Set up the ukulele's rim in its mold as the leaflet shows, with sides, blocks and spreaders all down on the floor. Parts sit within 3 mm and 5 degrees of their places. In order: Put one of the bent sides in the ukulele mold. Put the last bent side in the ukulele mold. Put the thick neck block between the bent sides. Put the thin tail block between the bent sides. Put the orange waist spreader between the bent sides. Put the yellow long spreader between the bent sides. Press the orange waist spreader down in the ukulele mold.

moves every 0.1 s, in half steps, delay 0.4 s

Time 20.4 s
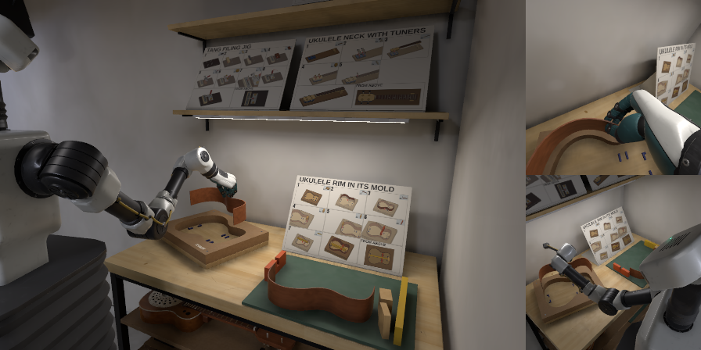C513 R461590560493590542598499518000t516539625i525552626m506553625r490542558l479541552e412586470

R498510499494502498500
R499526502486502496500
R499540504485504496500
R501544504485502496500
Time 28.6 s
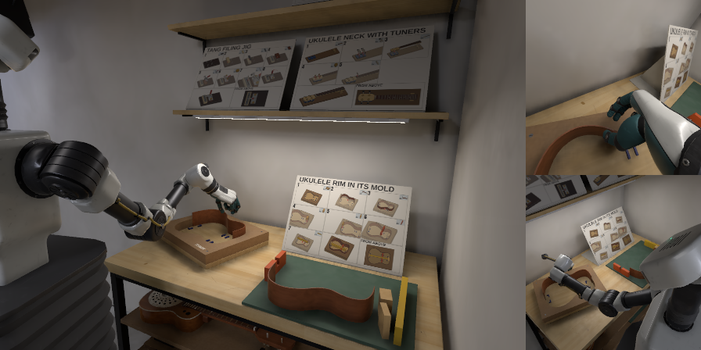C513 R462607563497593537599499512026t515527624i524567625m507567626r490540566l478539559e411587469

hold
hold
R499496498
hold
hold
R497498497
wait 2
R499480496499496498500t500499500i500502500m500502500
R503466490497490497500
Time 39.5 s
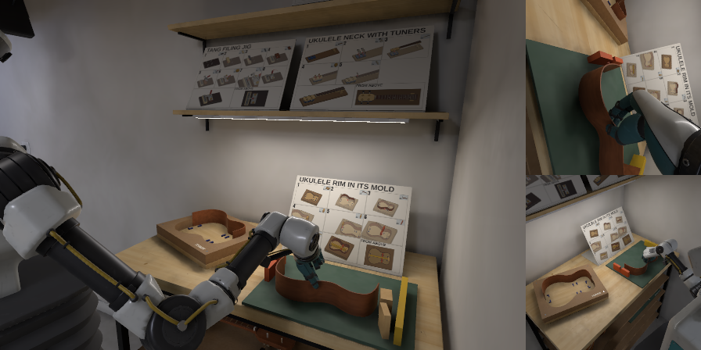C513 R535617441542591505488501599000t515539624i523554625m506553625r490542558l478541552e460592366

hold
hold
hold
hold
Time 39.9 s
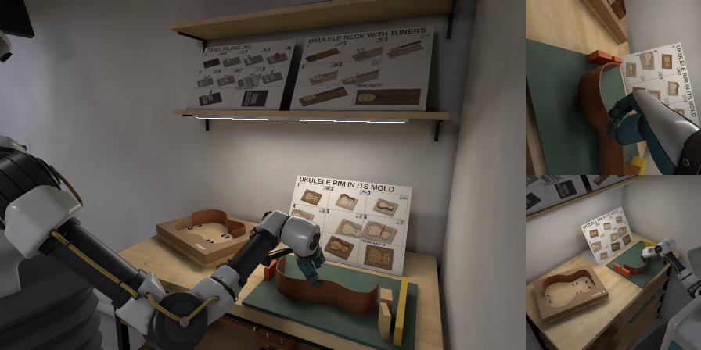C513 R535618442542591505488501599000t515539624i523554625m506553624r490542557l478541552e460592369

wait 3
Rt501508497i499497499m500495497
Rm500494497l500500499
Ri499496499r500501499l500501499
hold
hold
R498470499r500500499
R498442499i500497499
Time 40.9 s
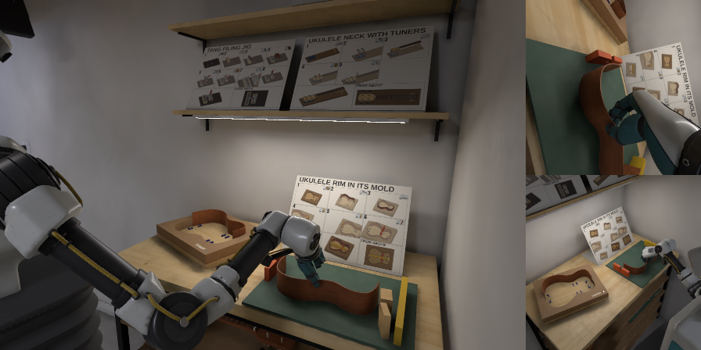C513 R535617442542591505488501599000t515539623i523554625m506552624r490542557l478541552e460592369

R498414501
R494406500
R489396501500504500500
R482400505500512500500
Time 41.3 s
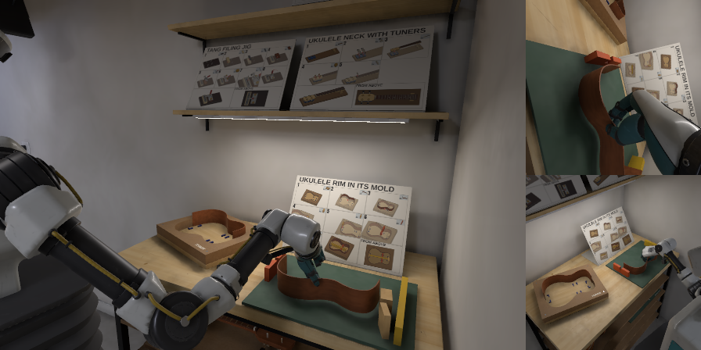C513 R536615442542591505488501599000t515539623i523553625m506552624r490543556l478542551e460592369

R468428512500524500500
R452462518500534500500
R444488522500540500500
R444494522500542500500
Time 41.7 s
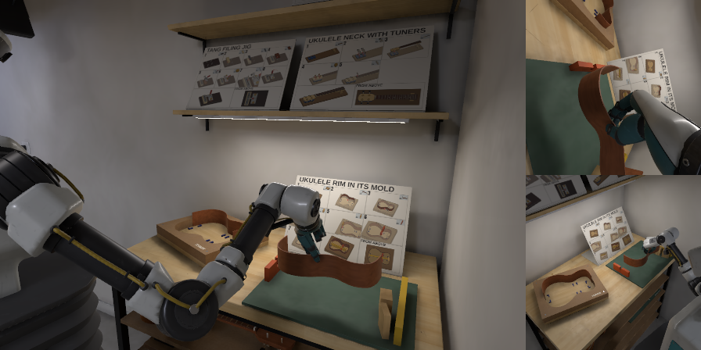C513 R535596442542591504490500599000t515539623i524553625m506552624r490543556l478542551e465587370

R444496522500542500500
R444496522500542500500
R444496522500542500500
R445498520498540501500
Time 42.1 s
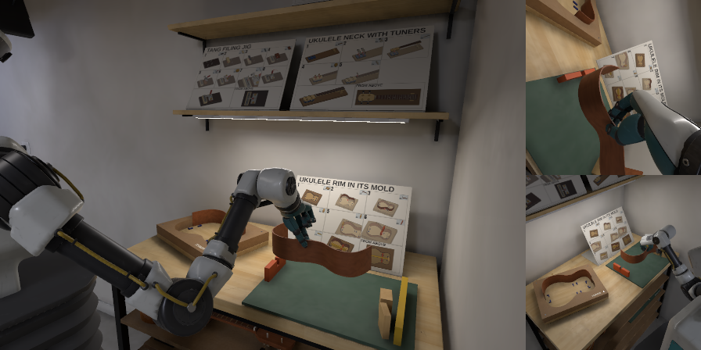C513 R526590445542591495513500599000t515539623i524553625m506552624r490543556l478542551e461590378

R449498519498538499500t501508498m499494497
R456498517498534499500
R465496513498526499500
R475496510498518499500
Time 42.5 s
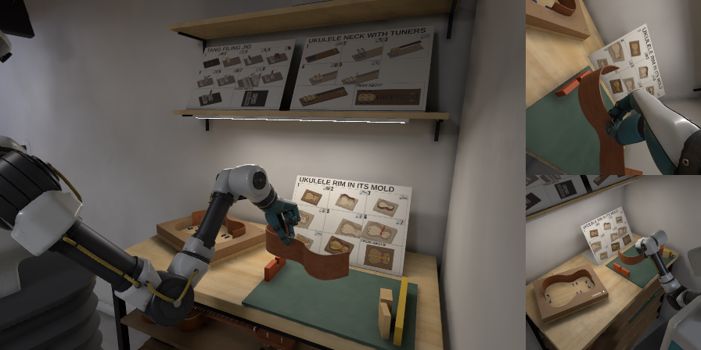C513 R515589449538591484541500591000t515539623i524553625m506552624r490543556l478542551e448597394

hold
hold
R496496499
R496496499500500500500
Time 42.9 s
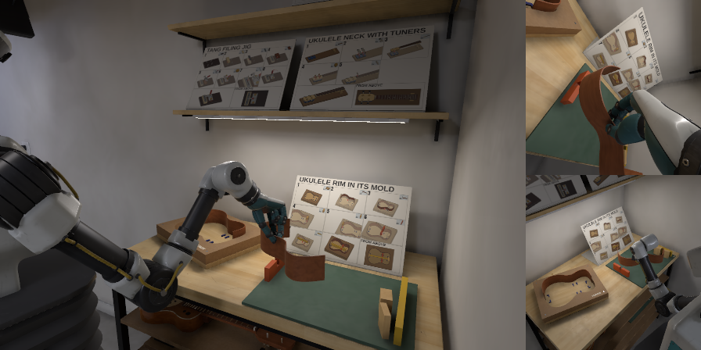C513 R507589452533591475559500581000t515539624i524553625m506551624r490543556l478542551e436598406

hold
B500501503
B500505513
B501511528
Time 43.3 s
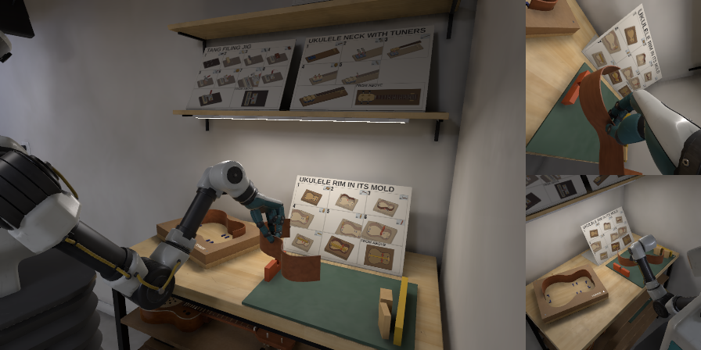C513 R507590452533591474561500579000t515539624i524553625m506551624r490543556l478542551e433598409

B501517542
B501522554
B501526564
B501528571
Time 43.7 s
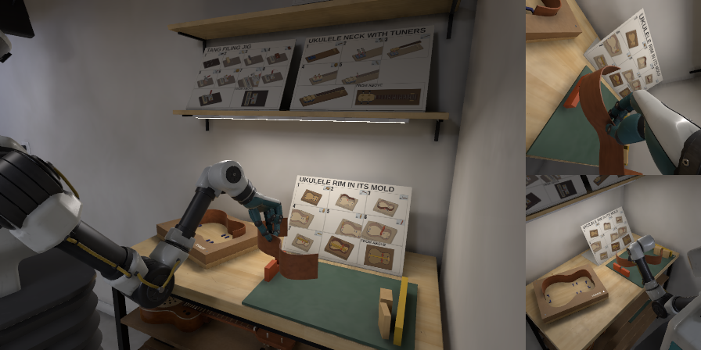C513 R504590456533591475559500581000t515539624i524553625m506551624r490543556l478542551e432598410

B501529575
B501529574
B501527570
B500525564
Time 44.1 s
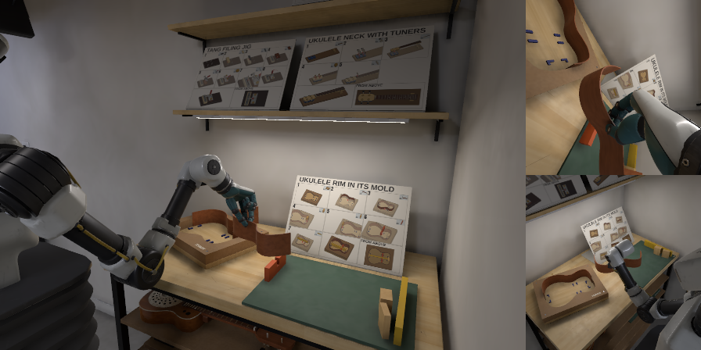C513 R483590486537591481545501589000t515539624i524553625m506551624r490543556l478542551e421597426

R499496498 B500521554
B501517542
B501511529
B500505513
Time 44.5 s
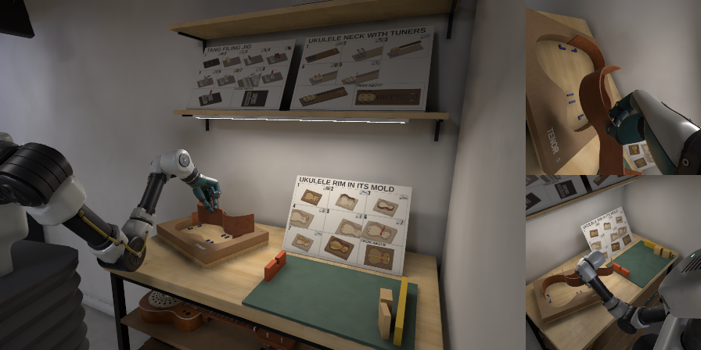C513 R450590516540591489524501597000t515539624i524553625m506551624r490543556l478542551e403598445

hold
hold
hold
hold
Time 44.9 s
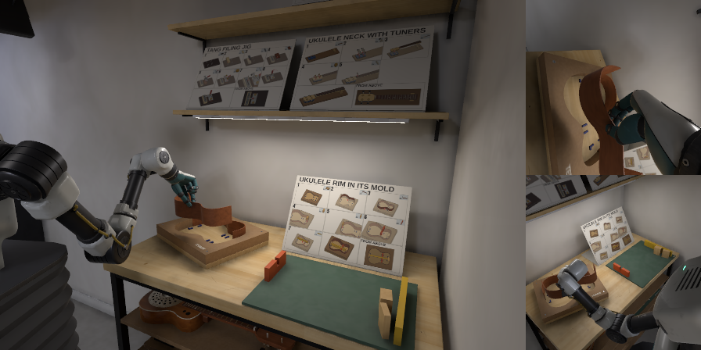C513 R431589529542591494513501599000t515539624i524553625m506551624r490543556l478542551e390598454

hold
hold
hold
hold
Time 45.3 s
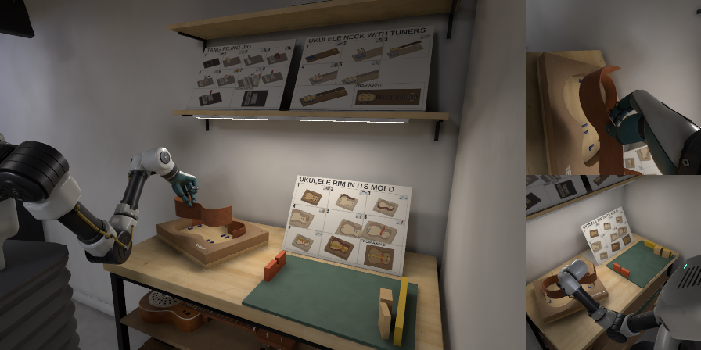C513 R432590529541591494513501599000t515539624i524553625m506551624r490543556l478542551e390598455

hold
hold
hold
R491514502498496499500
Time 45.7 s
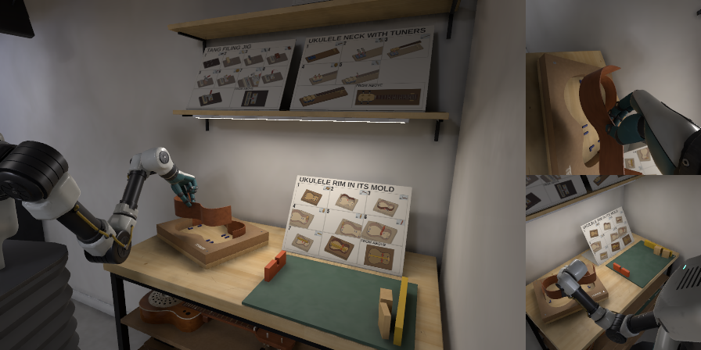C513 R431589529541591494513501599000t515539624i524553625m506551624r490543556l478542551e390598455

R486530505498494499500
R486544505498494499500
R491546504498496499500
R494540500
R496528499500498500500
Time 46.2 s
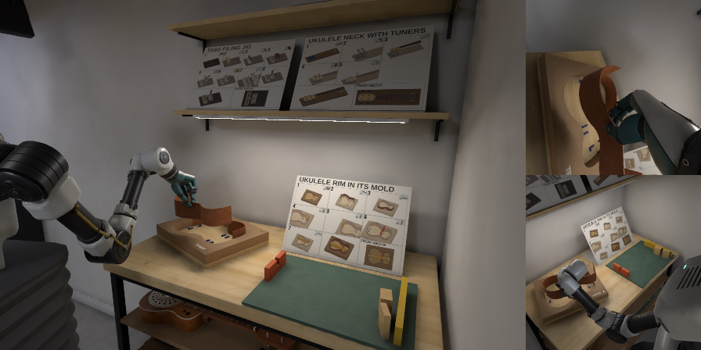C513 R431590529541591494513501599000t515539624i524553625m506551624r490543556l478542551e389598454

R497514497
hold
Ri500498499
hold
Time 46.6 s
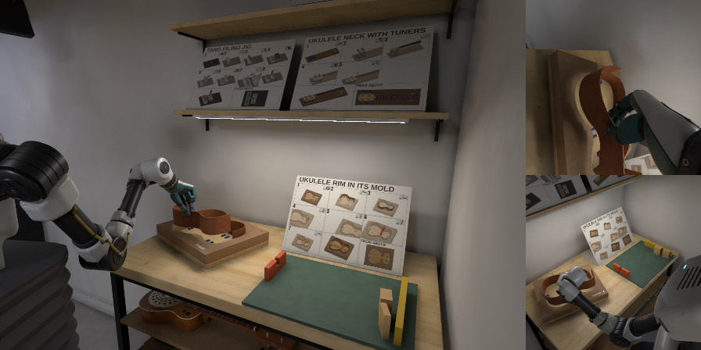C513 R429600530542591494510503600000t515539624i524553625m506551624r490543556l478542551e388601450

hold
R501498502
R505498505
R507502506502500499500
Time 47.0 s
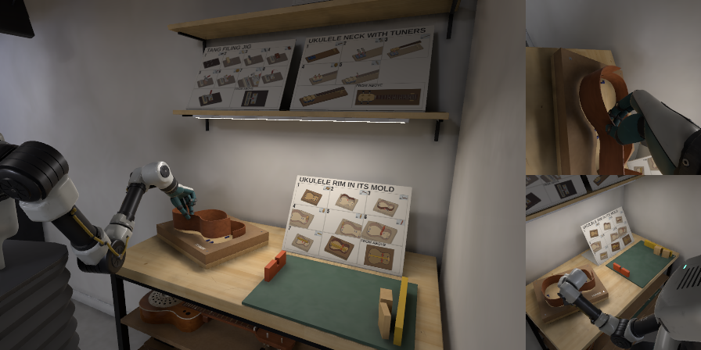C513 R429602530542591494509502600000t515539624i524554625m506551624r490543556l478542551e388602449

R503504503
R500506500
R496506499
R496504501
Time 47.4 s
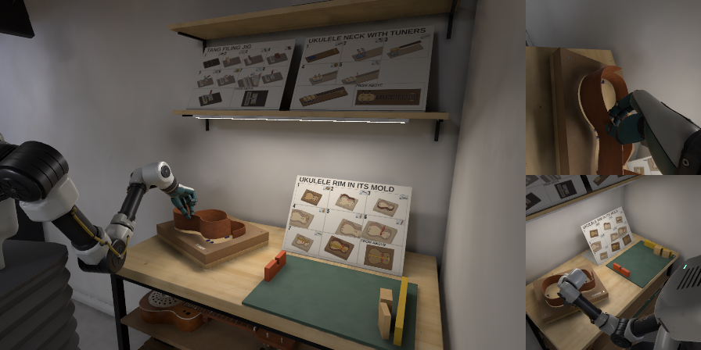C513 R430602531542591494509503600000t516539624i524554625m506551624r490543556l478542551e388602449

R495502503
R495500503502500501500
R498500501501500502500
R500500500501498502500
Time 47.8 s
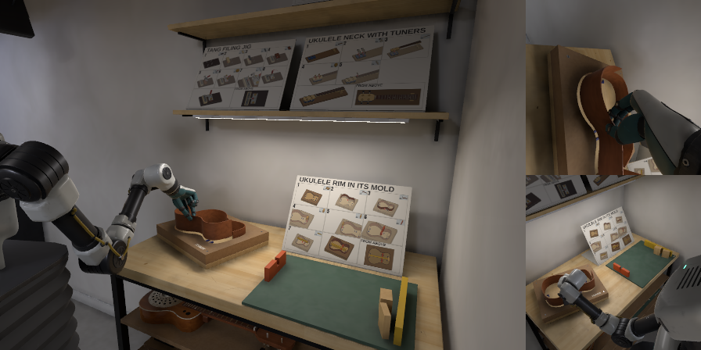C513 R431604532542591495509502600000t516539624i524554625m506551624r490543556l478542551e389602448

R502500499503498503500
R501502496
R501502496503500503500
R499504496
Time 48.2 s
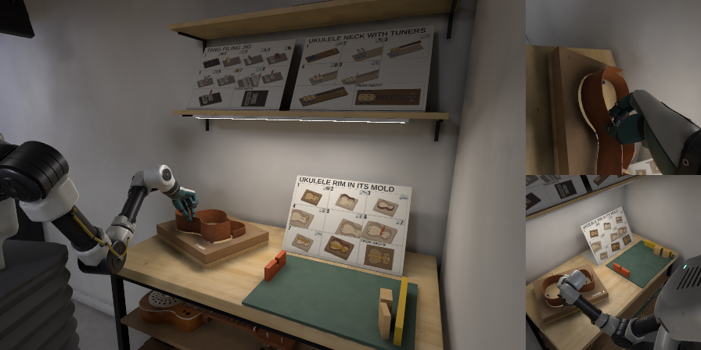C513 R430605532541591495509501600000t516539624i524554625m506551624r490543556l478542551e388602448

R499506496503500503500
R500506494
R500504494
R497502495
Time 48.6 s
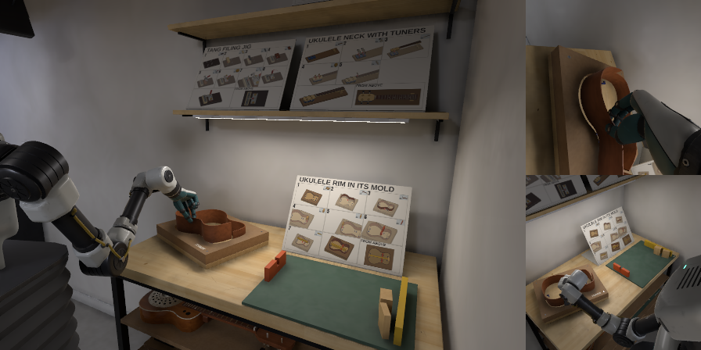C513 R431606532540592497508500600000t516539624i524554625m506551624r490543556l478542551e390603447

hold
hold
hold
hold
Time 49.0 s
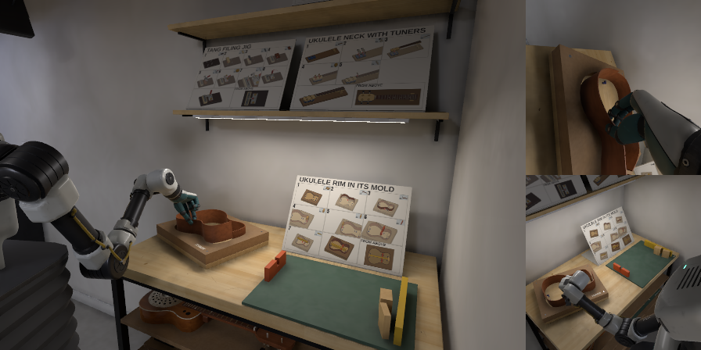C513 R431608532538592498508498600000t516539624i524554625m506551624r490543556l478542551e391604445

R499484498
R499474498
R498466499
R496468499
R495472496
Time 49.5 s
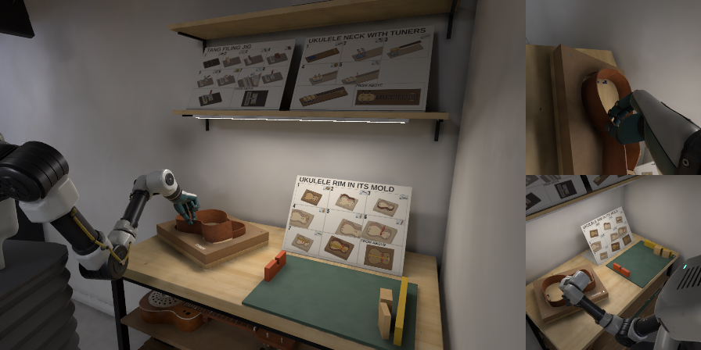C513 R431608531538592498508498600000t516539624i524554625m506551624r490543556l478542551e391604445

R495480496501498502500
R493490494502496507500
R494496492502496509500
R494498492502496509500
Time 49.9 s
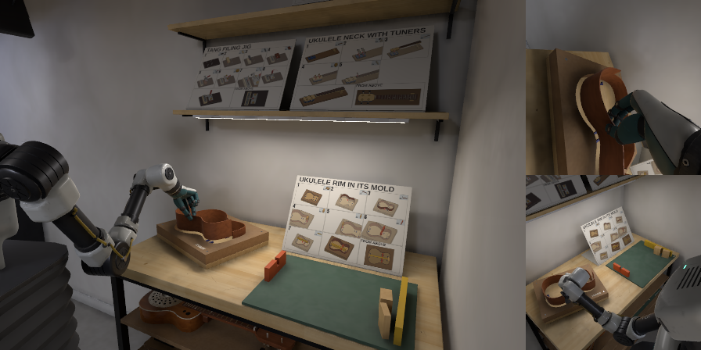C513 R431603531538592499508498600000t516539624i524554625m506551624r490543556l478542551e391603447

R493498494502496507500
hold
R497498497499498502500
hold
